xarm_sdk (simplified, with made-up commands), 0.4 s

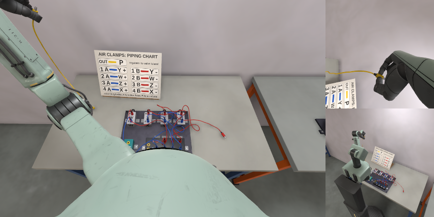R 645 426 580, 55 -26 -80, 70 66 27, 0, tips 23 41 128, 25 67 130, 8 54 76, -13 51 67. Base. Head 0 56. Camera 101 0 811, 56 0 -83, 0 -100 0
arm.set_servo_cartesian([644.5, 426.4, 580.3, 161.6, 32.9, 123.2])
arm.set_gripper_position(3)
arm.move_thumb(22.9, 41.5, 128.5)
arm.move_index(25.4, 67.5, 130.4)
arm.move_middle(8.0, 54.4, 75.8)
arm.move_ring(-13.4, 51.5, 67.3)
base.move(0.0, 0.0, 0.0)
head.move(0.1, 56.0)

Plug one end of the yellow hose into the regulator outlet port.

arm.set_servo_cartesian([579.4, 443.3, 513.1, 162.0, 33.1, 123.1])
arm.set_gripper_position(0)
arm.move_thumb(25.3, 51.1, 124.6)
arm.move_index(26.7, 58.5, 125.7)
arm.move_middle(8.0, 53.6, 76.5)
arm.move_ring(-13.4, 51.5, 67.2)
base.move(0.2, 0.0, 0.0)
